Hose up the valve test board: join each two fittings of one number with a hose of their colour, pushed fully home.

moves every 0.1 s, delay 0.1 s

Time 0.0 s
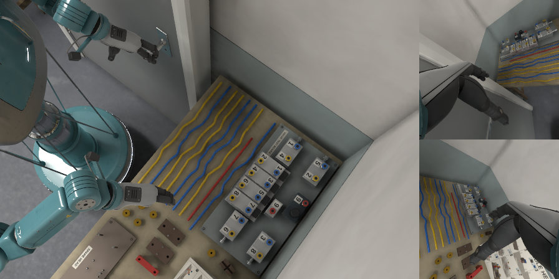C575 R453772284500600500600500496096t515488623i521606624m504606625e370751253 L440769379500600500400500504096t515512623i521394624m504394625e386771423

hold
Lm500502500
Li498500500m500519499
Li496500500m500544485
Li495500500m501555462
Lm502542456
Li498500500m502519468
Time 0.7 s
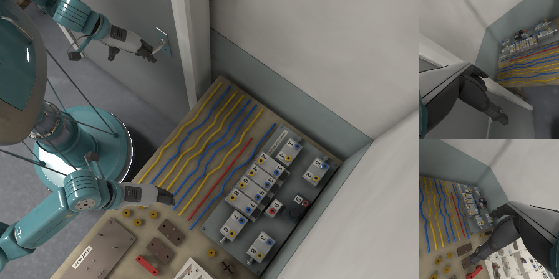C575 R453772284500600500600500496096t515488623i521606624m504606625e370751253 L440769379500600500400500504077t515512623i517395624m505447600e386771423

Lm501504486
Lm500501494
Lm500500496
Rm500498500 Lm500500497
Ri498500500m500481499
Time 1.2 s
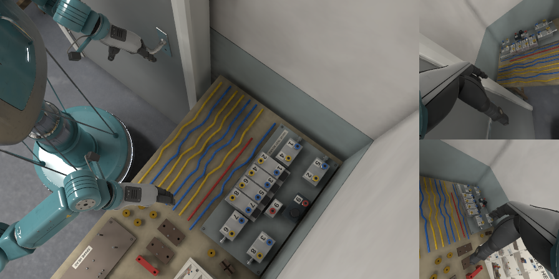C575 R453772284500600500600500496096t515488623i521606624m504606625e370751253 L440769379500600500400500504072t515512623i516395624m506456575e386771423

Ri496500500m500456485 Lm500500499
Ri495500500m501445462
Rm502458456
Ri498500500m502481468
Rm501495486
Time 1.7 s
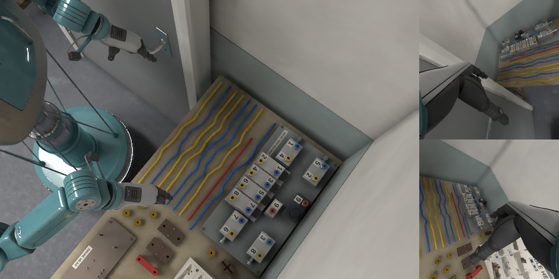C575 R453772284500600500600500496071t515488623i516604624m506544582e370751253 L440769379500600500400500504072t515512623i516395624m506456574e386771423

Rm501499493
Ri499499500m500500495
R501501503502501503500t500504501i500496501 L503500500500500497500t500496501i500504501
R503502508505502507500t500515504i500486504m500500497 L507499499499500492500t500484504i500515504m500500498
R505503511506503510500t500504501i500497501m500501500 L509499499498501489500t500496501i500504501m500501500
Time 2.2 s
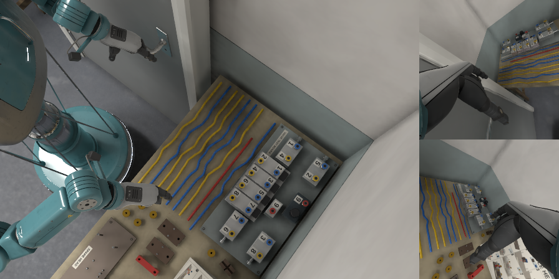C575 R454772285497600502600503495068t515490624i515602625m506544574e371751254 L441769379503600500400503504068t515510624i516397625m506456574e386771424

R505503512506503511500m500500501 L509499500498501489500i499501500m500500501
R504502511506503510500m500500501 L508500500498501490500t500504499m500500501
R503502510506503509500t500514503i500489502m500500499 L508500499498501490500t500489502i500511502m500500499
R503503509506503509500t500501500i500502499m500499500 L508499499498501490500t500498500i500502500m500500499
R503503508505503508500t500501499i500502498m500500501 L508499499498501491500t500498499i500502499m500500501e497500515
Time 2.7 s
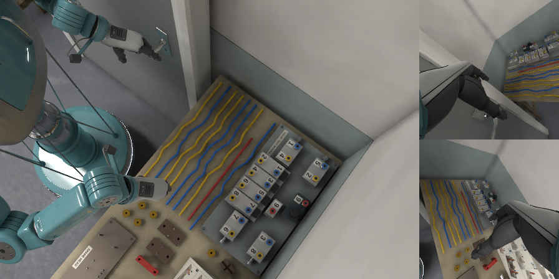C575 R455773292479597514597522491053t515499626i515592628m506544574e380751259 L447769379522597496403522505055t515502626i515406627m506457574e382773429

R504503508505504507500t500496498i500507498m500500501 L508500500498502492500i500498498m500500501e501498518
R504503509505504507500t500499499i500504498 L507500500498502492500t500499499i500502499e501498518
R503503509505503507500t500502499i500498498 L507500500498502493500t500496500i500505499e500499514
R503502509504503506500t500504500i500497498 L507499499499502493500t500495500i500504499
R502502509503504505500t500507498i500507498 L508500499499502494500t500495499i500505495
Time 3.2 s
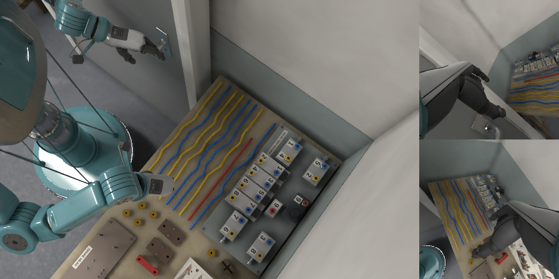C575 R456775296468591525593536488054t515498625i515591627m506544575e386751264 L451768378536593492407536507052t515500624i515410625m506457575e382773437

R502502510503504505500t500504500i500512499 L508500499499503495500t500495497i500503495
R503503510503503505500t500504497 L509499500499503495500t500495493i500504493
R503503510503503505500t500505493 L510499500499503495500t500496493i500503494
R503503511502503504500 L511499500499503496500t500497494i500504493
R504503512502504503500t500503494 L511499499499503497500t500493494i500504499
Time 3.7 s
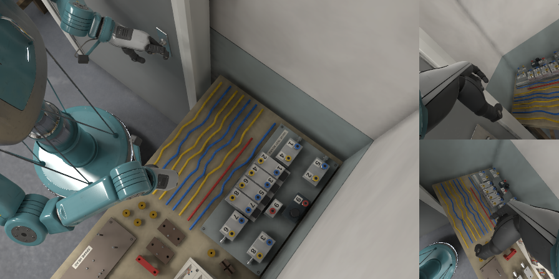C575 R458776302461587532588545484049t516507620i515600625m506544575e390751269 L456768378544589489411545511040t516492618i515417616m506457575e381773441

R503503509t500506494i500498501 L508499499500502497500t500486497i501512498m500500497
R501501504t500515498i500482503m500500498 L504500500t500498496i500500498m500500499
Rt500501497i499500500m500500499 Lt500498500i500503498
Rt500498497i500499499 Lt501492498i501507497m500500498
Rt500494496i500499496m500500501 Lt500503498i500497499m500500501
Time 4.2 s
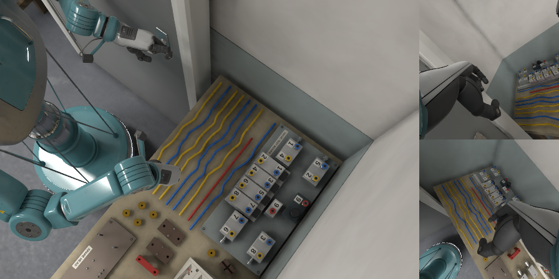C575 R458777305461585534586547482037t516516614i515593627m506544573e392751272 L459767378546588488413548513030t516484613i516423613m506457573e382772442

Ri500494496 B501496500
Ri500492490 Lt499508499 B504486498
R500501499i500495492 B508472497
Ri500496492 B511459496
Rt500506499i500494499 B513450495
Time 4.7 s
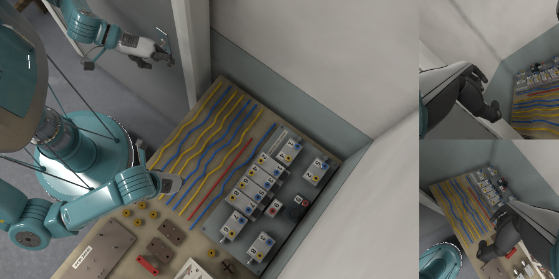C575 R460777294461586534586547482036t516512611i515583616m506544574e394751260 L462768366546588487413548514034t515487611i516419612m506457574e385772431

Rt501518497i502480498m500500497 B515444494
Rt500499500i500499496m499500500 B515443493
Rt500502501i500497498m500500499 B515445494
Rt500505499i500495497m500500497 B513451495
Rt499494501i499506499m500500501 B511461496
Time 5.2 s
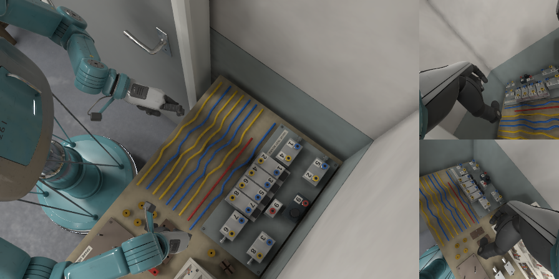C575 R465777262462585535586547480026t516519611i516575613m506544573e397752234 L468768335546588486413548516035t515487611i516419612m506457574e392772405

Rm500500502 B507473497
Rt500490501 B503487498
hold
hold
hold
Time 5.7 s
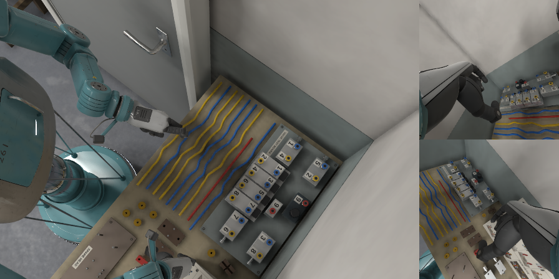C575 R466777252462585535586547479035t516513611i515582612m506544574e399752221 L470767324546588486414548516035t515487611i516419612m506457574e395772391

hold
hold
hold
hold
R500501500
